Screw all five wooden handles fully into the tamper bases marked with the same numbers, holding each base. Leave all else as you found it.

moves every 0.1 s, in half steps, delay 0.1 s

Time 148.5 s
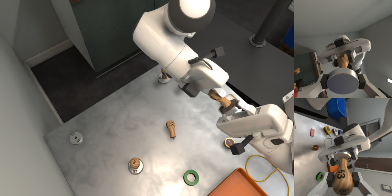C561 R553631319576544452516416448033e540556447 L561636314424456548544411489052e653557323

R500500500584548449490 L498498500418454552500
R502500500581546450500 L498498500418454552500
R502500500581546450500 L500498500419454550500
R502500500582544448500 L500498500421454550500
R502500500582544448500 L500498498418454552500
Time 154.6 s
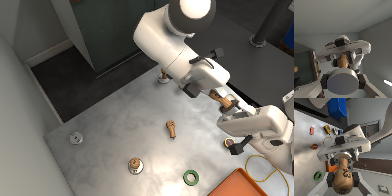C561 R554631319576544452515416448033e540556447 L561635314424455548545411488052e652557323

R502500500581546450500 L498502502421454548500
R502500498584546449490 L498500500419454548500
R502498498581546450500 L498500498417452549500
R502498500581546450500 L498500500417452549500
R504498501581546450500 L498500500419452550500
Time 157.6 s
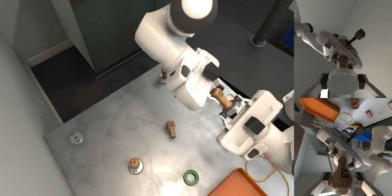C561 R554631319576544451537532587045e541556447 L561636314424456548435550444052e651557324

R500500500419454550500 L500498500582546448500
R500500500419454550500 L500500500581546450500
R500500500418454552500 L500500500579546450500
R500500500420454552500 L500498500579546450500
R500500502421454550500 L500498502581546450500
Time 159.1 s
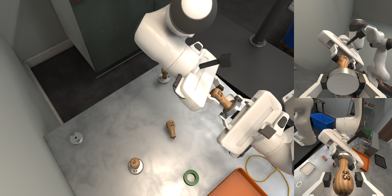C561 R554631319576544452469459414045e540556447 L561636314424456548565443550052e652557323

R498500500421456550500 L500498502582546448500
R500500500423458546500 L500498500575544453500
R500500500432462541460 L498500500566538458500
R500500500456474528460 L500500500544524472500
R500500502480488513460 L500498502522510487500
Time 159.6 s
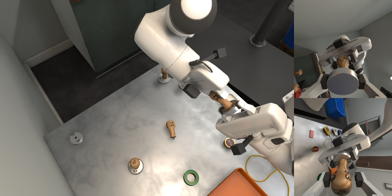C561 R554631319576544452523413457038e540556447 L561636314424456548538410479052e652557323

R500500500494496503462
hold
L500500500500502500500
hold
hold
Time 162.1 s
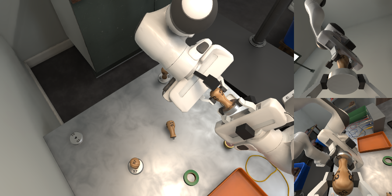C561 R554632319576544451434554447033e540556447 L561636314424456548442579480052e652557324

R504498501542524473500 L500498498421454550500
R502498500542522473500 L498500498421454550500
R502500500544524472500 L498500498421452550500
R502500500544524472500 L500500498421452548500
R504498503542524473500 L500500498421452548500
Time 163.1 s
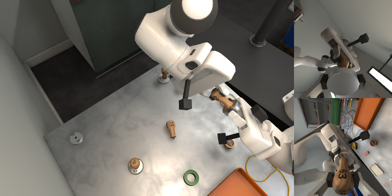C561 R555631319576544452463590523034e540556447 L561636314424456548478447418052e651557324

hold
L500498502500500500524
hold
hold
hold
hold
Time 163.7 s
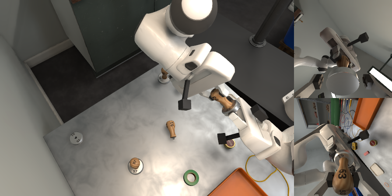C561 R555632319576544452463590524033e540556446 L561635314424456548479447418076e652557324

hold
R496498503500500500500
R468494512501500504500
R437492520505500511500
R411504518511500520500
R404522509519500527500
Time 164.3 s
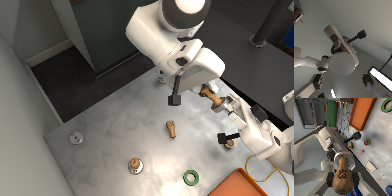C561 R543631322572553454455585528034e539555448 L561635314424456548479447418076e652557324

R399538501520500531500
R402546495520500531500
R407552490520500531500
R409556486518500533500
R409560484518502533500e461528458
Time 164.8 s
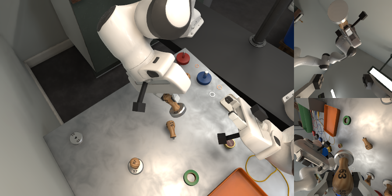C561 R519643321554577467435564541033e533559442 L561635314424456548479447418076e652557324

R412562482520502533500
R412564482520500533500
R416564483518500533500
R418566483518500533500
R420570483518500533500
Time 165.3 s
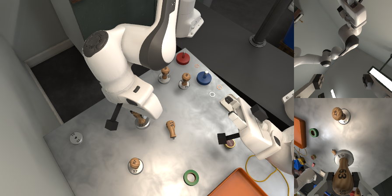C561 R494660317527595483420532551033e524568430 L561635314424456548479447418076e652557324

R427574484518500531500
R437572488518500529500
R457564490513500524500
R476552495508500517500
R492528499
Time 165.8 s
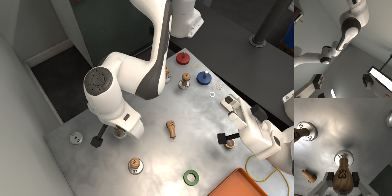C561 R478680314502600500416502554034e521583416 L561635314424456548479447418076e651557324

R498508498501500504500
hold
hold
hold
hold
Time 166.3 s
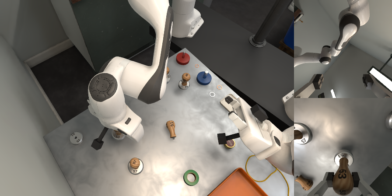C561 R477681314500600500416500554033e521583415 L561635314424456548479447418076e652557324

hold
R500514500499500494500
R502528500500500488500
R500532502
R500522500501500496536
R500510500
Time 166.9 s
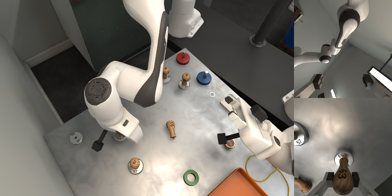C561 R478687314506600500416505554034e518587413 L561635314424456548479447418076e652557324

hold
hold
hold
R502502500
hold
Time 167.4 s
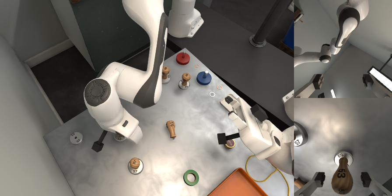C561 R477687314506600500416505554069e518587413 L561635314424456548479447418076e651557324

hold
hold
R490470499498500502506 L500500500531518480500
R476442499496502503500 L500500500564536458500
R448436499493502505500 L500500500575542452500
R428458498495502507500 L500500500575542453500
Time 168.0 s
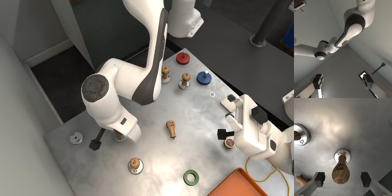C561 R475681314505600498416505554073e519584415 L561635314424456548460472413076e652557324

R409480498495504507500 L500500498575544453500
R407494498493504507500 L502500500575544453500
R406512497491502507500 L498500500573542453500
R410526496491502509500 L498500500573542453500
R418544493493504509500 L500500500575542453500
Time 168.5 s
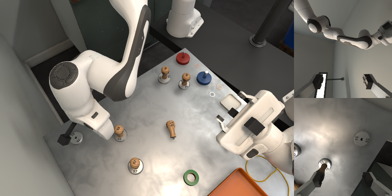C561 R449677313497600492417502556075e510592415 L561635314424456549435561454076e652557324

R431560491493504509500 L500500500575542453500
R453570492493502507500 L500500500573542453500
R473566492493502505500 L500500500573542453500
R489546492 L500500500573542453500
R497524496497500504500 L500500500568540459500
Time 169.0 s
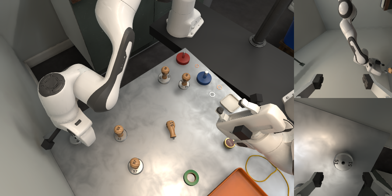C561 R435693311491599487418501558075e504606411 L561635314424457548471589535076e652557324

L502500500542524475500
R502502498 L500500500513506492500
hold
L500500500
R500502500 L500500500504504497500
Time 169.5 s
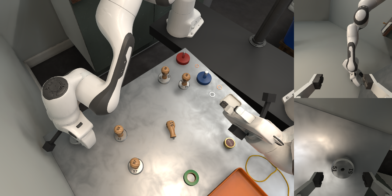C561 R435694311490598486418500558075e504606411 L561635314424456548492580560076e652557324

R500512498 L500500500531518480500
R500524498 L500500500560534462500
R502526498 L500500500573542453500
R500516498500500500460 L500500500575544453500
R500508498500500500460 L500500500575542453500
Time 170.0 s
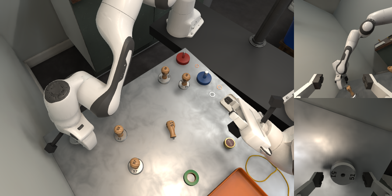C561 R435698310490598486418500558075e504609410 L561635314424457549531542585076e652557324

R500506500500500500460 L500502500570538457500
L502500500542524475500
L500500498513508492500
R500500500500500500460
R500500500500500500490
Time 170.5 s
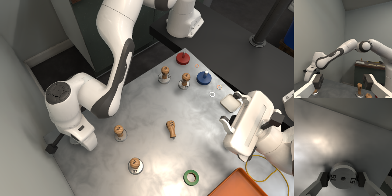C561 R435699310490598486418500558050e504610410 L561635314424456548556494583076e652557324

R500500500500500500490
R500500500500500500490
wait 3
R520468503497500496500
R542438506493500489500
R564416504490500485500
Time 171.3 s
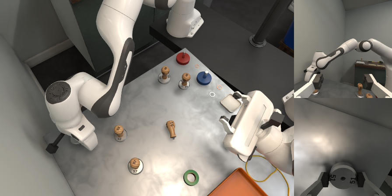C561 R438696311492598484418503558050e505602412 L561636314424456548556495583076e652557323

R580426509489500478500 L500500500
R589432514487500478500
R589432514487500478500
R593436512489500476500
R593438510487500476500
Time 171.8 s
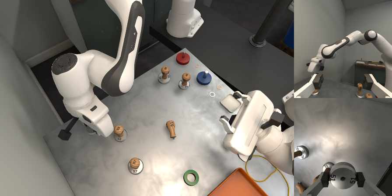C561 R460676314510596472421525557050e511581423 L561635314424456549556495583076e652557324

R593438512487498476500
R595440513487498476500
R597442513487498476500
R597442513487498476500
R595442513487500478500
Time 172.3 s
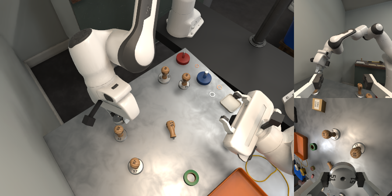C561 R486661317530587460429548551050e519567435 L561635314424456549556495583076e652557324

R597444511487500478500
R599444511487498476500
R597446511487498476500
R598446509487498476500
R602448508487498478500
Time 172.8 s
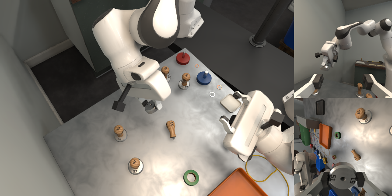C561 R510647320545574450440566545050e528559443 L561635314424456549556495583076e652557324

R602452506487500478500
R604454504487500478500
R605460500487498478500
R604466494487498478500
R599482485489500478500
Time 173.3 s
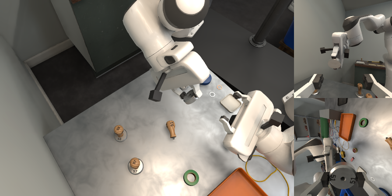C561 R541634320560555441457584534050e542554451 L561635314424456549556495583076e652557324

R587496479488500482500
R554502485
R517500496499500496500
R498498500500500498500
hold
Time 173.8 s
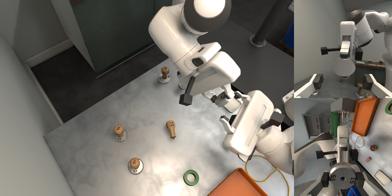C561 R557633317565544438466590528050e542555449 L561635314424456548556495583076e652557324

hold
hold
R515508490
R531518478
R533520476
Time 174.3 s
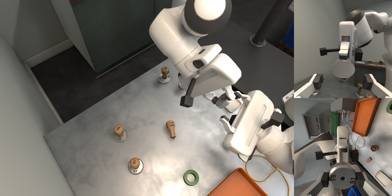C561 R560635315565544438466590528050e540556446 L561635314424456548556495583076e652557324

R522514485
R513508494
hold
hold
L500500500500500500460
L500500500500500500460
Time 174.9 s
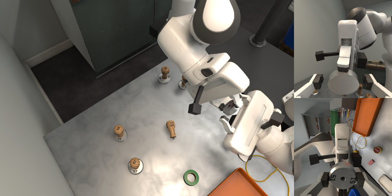C561 R563637313565544438466590528050e539557443 L561635314424456548556495583076e652557324

R500498500 L500500500500500500460
hold
hold
L500500500500500500460
L500500500500500500490
L500500500500500500490
